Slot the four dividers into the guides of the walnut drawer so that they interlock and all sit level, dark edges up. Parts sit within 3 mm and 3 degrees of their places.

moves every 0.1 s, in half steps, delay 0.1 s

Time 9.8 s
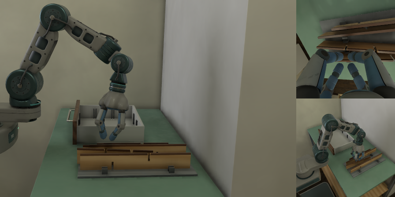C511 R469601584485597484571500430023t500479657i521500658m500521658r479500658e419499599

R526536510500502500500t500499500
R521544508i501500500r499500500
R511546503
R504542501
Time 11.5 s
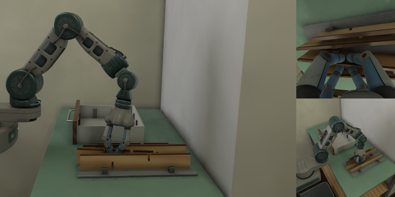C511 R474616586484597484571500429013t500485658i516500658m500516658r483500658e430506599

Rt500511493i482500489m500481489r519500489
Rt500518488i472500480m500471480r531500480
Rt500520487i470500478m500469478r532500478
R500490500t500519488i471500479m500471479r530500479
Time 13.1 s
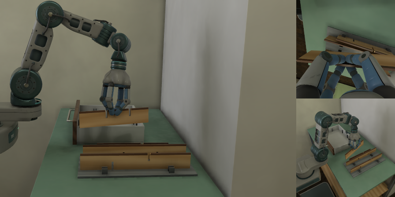C511 R471584607496597476595497470007t500488656i513500657m500513657r486500657e410497609

R488502576490442493500
R488502576490444491500
R486502573491444489500
R487502571491444487500
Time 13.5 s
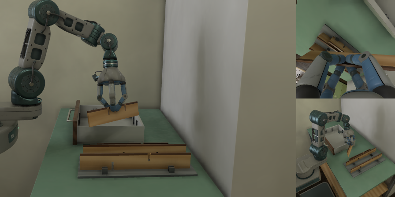C511 R469585623513595471599491513007t500488656i513500657m500513657r486500657e403495615

R487502571493444483500
R487500571494444484500
R487500571498444487500
R489502572499444489500
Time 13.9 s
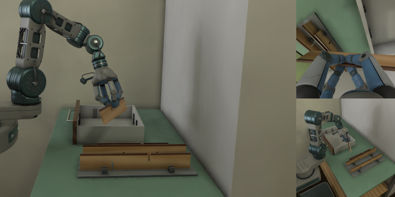C511 R467585637533591475585483549007t500488656i513500657m500513657r486500657e396494618

R488502574500442494500
R488502574501442496500
R489502572502442501500
R490502570501442504500
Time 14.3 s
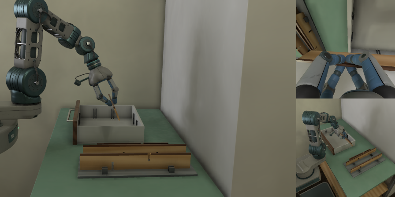C511 R465586656546589494551479583007t500488656i513500657m500513657r486500657e392493616

R491500571498442506500
R491500572495442509500
R493500571492444512500
R493502571490444512500
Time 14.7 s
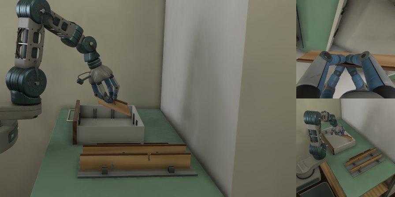C511 R463586670541591509517482597007t500488656i513500657m500513657r486500657e394494617

R493502571490444512500
R491500571488444511500
R493500571484444510500
R493502573483444507500
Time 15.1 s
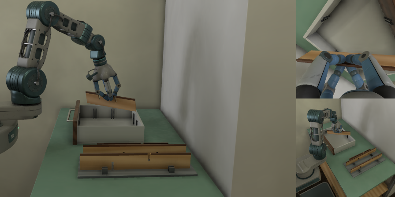C511 R461586687525595516471492595007t500488656i513500657m500513657r486500657e400496625

R491502572484444506500
R490500574484446504500
R491500581485450502500
R490504583486460498500
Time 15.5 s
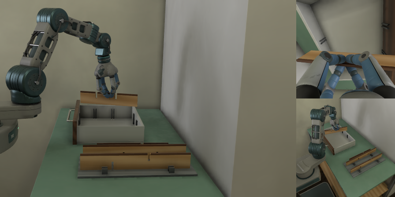C511 R458587704516598511435502576007t500488656i513500657m500513657r486500657e406502639

R489504578489472497500
R490504568494484498500
R494504557498494499500
R496506543
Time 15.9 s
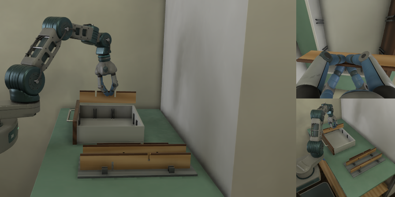C511 R456588720514599507422507562007t500488656i513500657m500513657r486500657e407510655

R495508530
R497508516
hold
hold
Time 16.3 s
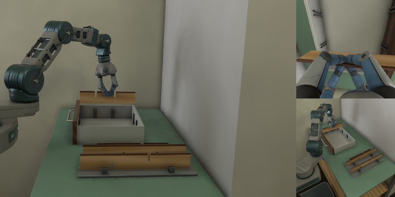C511 R456589725515599507422507563007t500488656i513500657m500513657r486500657e407514661

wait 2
Rt500517490i471500480m499471480
Rm499471480
R500502500500498500500m499471479
R499510498502496501500
R499518498
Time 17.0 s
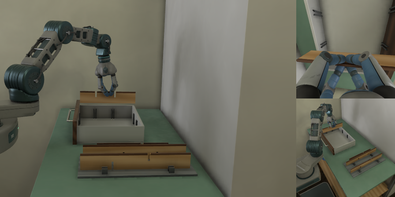C511 R456590725515599507422507562007t500487656i513500657m500513657r486500657e407514661

R501518498
R498518501
R494518498
R494518498m499471479
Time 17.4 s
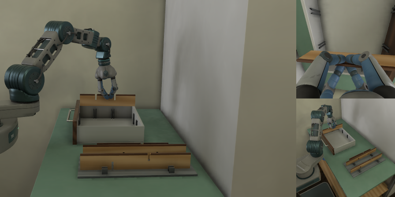C511 R455594725514599508421507561007t500487656i513500657m500513657r486500657e408515661

R498518499m499471479
R500522500m499471479
R500522500m499471480
R500522500m499471480
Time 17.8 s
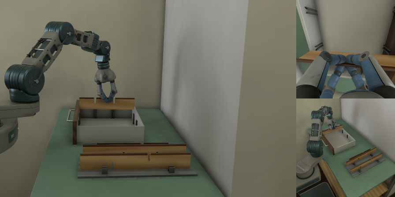C511 R455598725514599508421507561007t500487656i513500657m500513656r486500657e408515661

R501522498m499471479
R501522498m499471479
R501524498m499471479
R502526501m499471479
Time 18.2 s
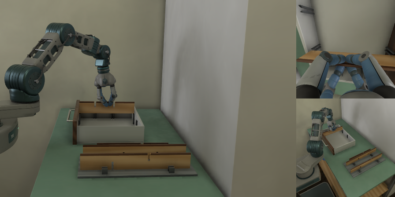C511 R455602725514599508421507561007t500487656i513500657m500513656r486500657e409517662

R500526500m499471479
R500524500m499471479
R500524500m499471479
R500524500m498471479
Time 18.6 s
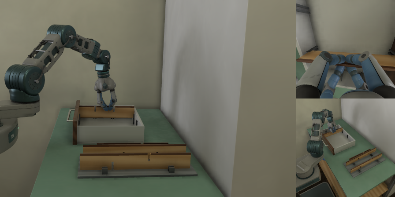C511 R455609725514599508421507561007t500487656i513500657m500513656r486500657e410519663

R500524500502500501500m498471479
R499524498m498471479
R501520498m498471479
R500514500m498471479
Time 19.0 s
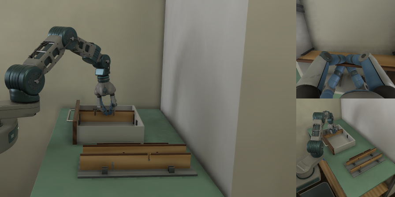C511 R455614725514599508421506561007t500487656i513500657m500513656r486500657e411520664

R500510500m498471479
R500506500m498471479
Ri471500479m498471479
Rm498471479
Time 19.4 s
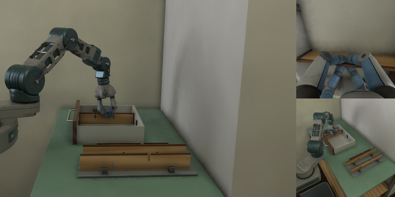C511 R455617725514599509421506561007t500487656i513500657m500513656r486500657e412521664

Rm498471479
Rm498471479
Rt500509495i484500491m499484491r516500491
Rt500501500i500500501m500501500r501500500
Rt500498500i502500500m500502500r498500500
Rt500496500i504500500m500504500r496500500
Rt500492499i509500499m500507499r492500499
Rt500490501i510500500m500509500r491500500
Rr493500500
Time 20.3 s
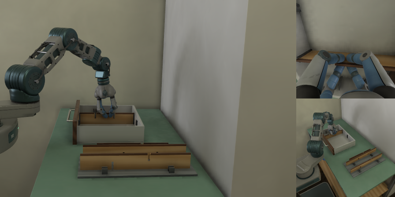C511 R455617725514599509421506561014t500484656i516500657m500517657r483500657e411521664

Rt500497501i503500501m500503501r497500501
R500490500
R498470499i499500500r501500500
R499442496
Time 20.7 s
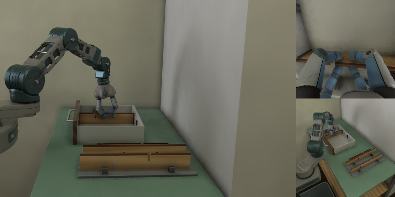C511 R455616725514599509421506561030t500476657i525500658m500524657r475500658e411521664

R503418489
R511418464
R519438430
R526462407502500499500
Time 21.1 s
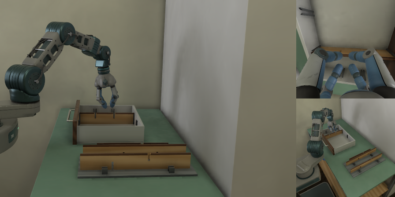C511 R456601721514599509421506561029t500476657i524500658m500524658r476500657e409514658

R527478397506500495500
R526490393509500492500
R526498393510500488500
R528500392510500486500
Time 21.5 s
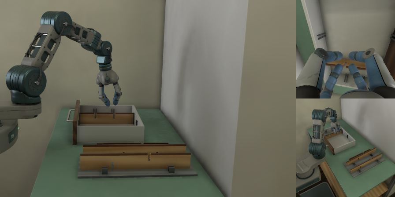C511 R461595700518597513421506562029t500476657i524500657m500524658r476500657e409504639

R528500393509500484500
R526500393507500483500
R526500393505502485500
R526500393500502485500
